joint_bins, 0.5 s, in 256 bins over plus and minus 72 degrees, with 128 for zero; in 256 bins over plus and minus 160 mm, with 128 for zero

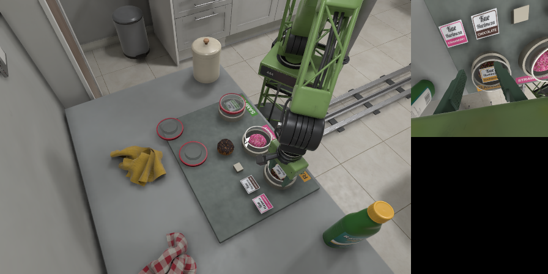R joints -16 32 108 0 40 -135, 767 205 89, -1 0 -100, -49 -87 0, 59. Torso joints 632. Camera 1205 221 834, -48 -32 -82, -55 84 0

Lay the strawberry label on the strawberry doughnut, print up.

131 139 112 128 133 125 144 128
